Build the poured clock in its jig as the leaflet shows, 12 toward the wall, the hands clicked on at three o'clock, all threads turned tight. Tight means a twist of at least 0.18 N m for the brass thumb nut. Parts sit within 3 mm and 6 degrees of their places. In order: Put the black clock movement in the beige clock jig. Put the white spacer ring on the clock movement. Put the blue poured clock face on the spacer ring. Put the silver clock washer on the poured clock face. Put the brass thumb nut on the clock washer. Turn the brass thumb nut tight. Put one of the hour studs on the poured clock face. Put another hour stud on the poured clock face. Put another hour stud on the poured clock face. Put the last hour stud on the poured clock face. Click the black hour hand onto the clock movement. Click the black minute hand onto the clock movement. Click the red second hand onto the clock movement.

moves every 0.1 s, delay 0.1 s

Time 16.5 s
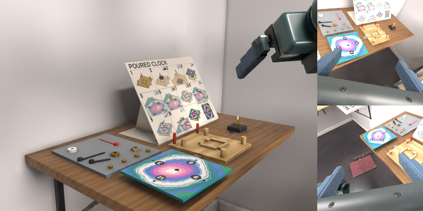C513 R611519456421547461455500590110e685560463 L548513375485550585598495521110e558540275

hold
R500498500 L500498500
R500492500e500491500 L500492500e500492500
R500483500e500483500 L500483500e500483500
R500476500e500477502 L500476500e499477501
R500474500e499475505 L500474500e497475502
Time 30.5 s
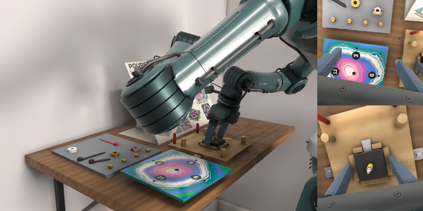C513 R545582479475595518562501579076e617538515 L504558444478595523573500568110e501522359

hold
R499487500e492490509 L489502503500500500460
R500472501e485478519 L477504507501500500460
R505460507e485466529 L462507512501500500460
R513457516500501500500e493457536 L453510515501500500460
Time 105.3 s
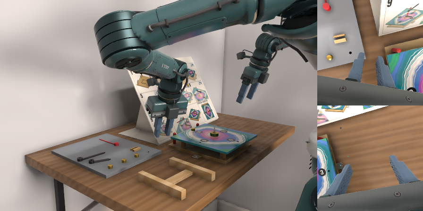C513 R579559522476595520563499578076e658489543 L500574469485594531590500544025e485502386

L464503468500493500500
L471503474500494500500
L481506483
L489508490499498500500
L496506496
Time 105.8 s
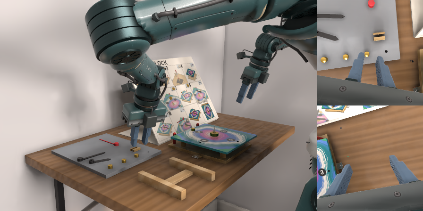C513 R579559522476595521563499578076e658489543 L485576456482594530585500552025e486498369

L499502499
hold
hold
L498506503
L497512505500500501500
L497515506
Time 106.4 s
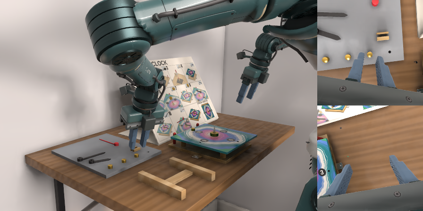C513 R579559522476595521563499578076e658489543 L484578455482594529585500553025e486499369

L498515505
L498511503e500502506
L499508501
hold
hold
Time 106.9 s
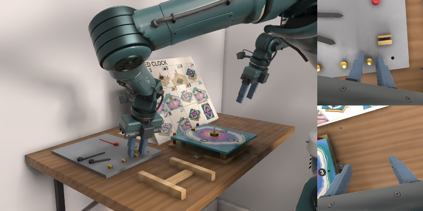C513 R579558522476595521563499578076e658488543 L482584457481594529585501553025e486502373

L500500500
L500500500500500500475
hold
hold
hold
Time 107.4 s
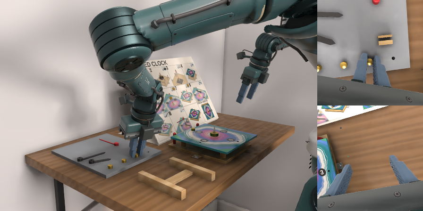C513 R579559522476595521563499578076e658489543 L482584457481594529585501553013e486502373

hold
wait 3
L500487500
L502473501
L513463507500503500500
L528464514500506500500
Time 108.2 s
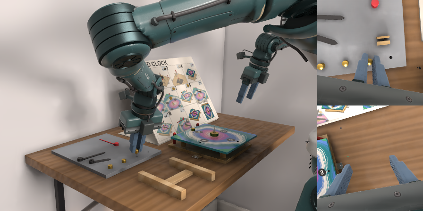C513 R579559522476595521563499578076e658489543 L483579457481594529585501553011e486500372

L544474523500509500500e496497522
L555488528500512500500e497504534
L559494530500513500500e500509542
L559495530500512500500e503510545
L559495530500512500500
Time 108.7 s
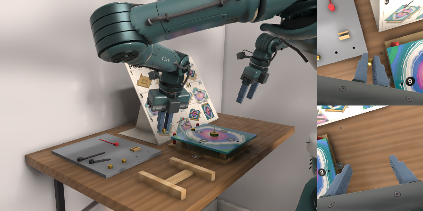C513 R579559522476595521563499578076e658489543 L506568469486594532593501538011e485500384

L559495530500513500500
L559495530500513499500
L559495530500512499500e519507552
L558495530500512500500e523505552
L556497528501512500500e526505548
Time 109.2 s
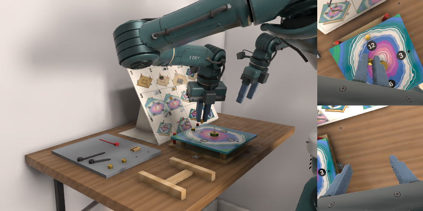C513 R579559522476595521563499578076e658489543 L537565485494594534599501516011e491505411

L544508521501509500500
L528520514500506500500
L514523507500503499500
L504519502
L500511500
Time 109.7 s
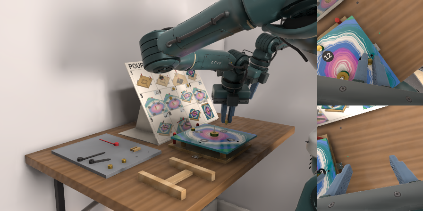C513 R579559522476595521563499578076e658489543 L557571496498594534600501502011e502510427

hold
hold
hold
L500500501
L501500503
L502501505
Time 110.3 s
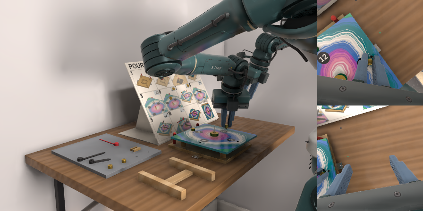C513 R579559522476595521563499578076e658489543 L557574496499594535600501502011e502511426

L503501505
L502502504
L501504502
L501506500
L500506500
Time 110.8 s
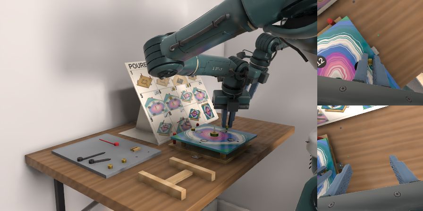C513 R579559522476595521563499578076e658489543 L557575498499594535600501502011e504512428

L500505500
hold
hold
hold
L500500500500500500514
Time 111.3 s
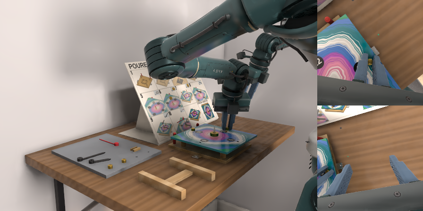C513 R579559522476595521563499578076e658489543 L558577498499594535600501502011e504513428

hold
hold
hold
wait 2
L499488500
L496476498
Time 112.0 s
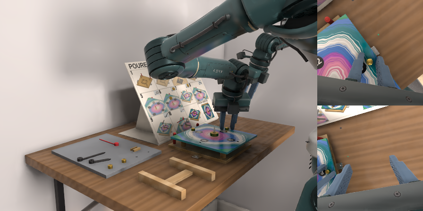C513 R579559522476595521563499578076e658489543 L558577498499594535600501502025e504513428

L483474490500496500500
L468480479500492500500
L455490472500490500500e472488463
L449499469500489500500
L447504467499488500500
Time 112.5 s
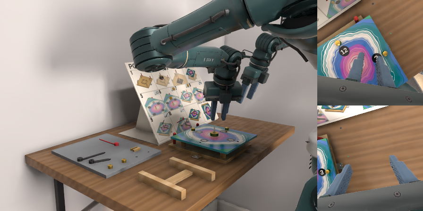C513 R579559522476595520563499578076e658489543 L546566490496594535599501511025e495507418

L448505467499487500500
L448505468500487500500
L448504467500488500500e489489451
L448504467499488500500e491486452
L447504467499488500500e495486454
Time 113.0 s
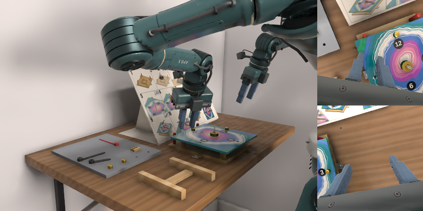C513 R579559522476595520563499578076e658489543 L518569473488594533594500533025e486503392

L448505468499488500500
L447504467500488500500
L448504467500488500500
L450504469500488500500
L458506474499490500500
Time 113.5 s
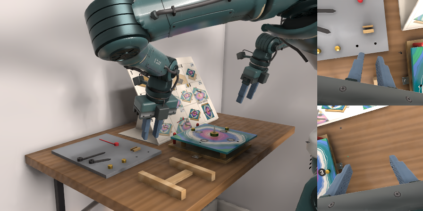C513 R579559522476595521563499578076e658489543 L490571455482594529585500553025e486497368

L467509479499492500500
L480512487500495500500e502499494
L492514495e500501500
L499510500
hold
